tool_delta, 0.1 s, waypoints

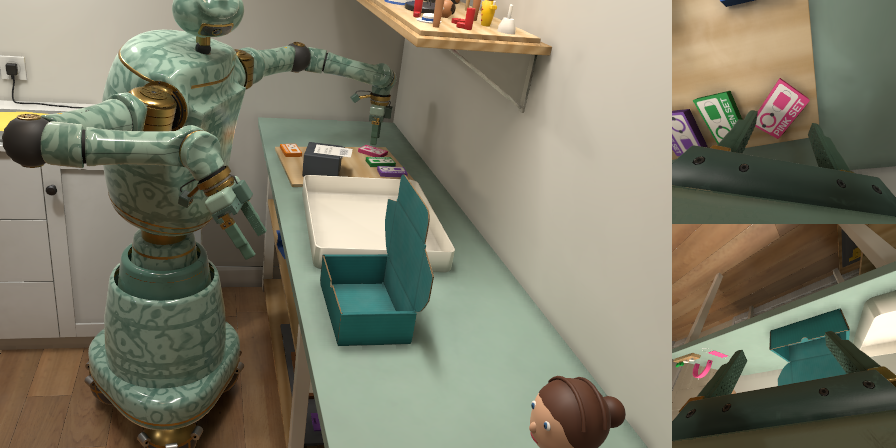R -104 614 1141, 57 81 -12, 9 9 99, 110. L 204 717 2143, 0 100 0, 18 0 98, 72. Base. Camera 784, 4 44 90, 100 -10 0

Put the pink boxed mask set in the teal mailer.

R499501500500500500500 L501494512500499541500 B500500500
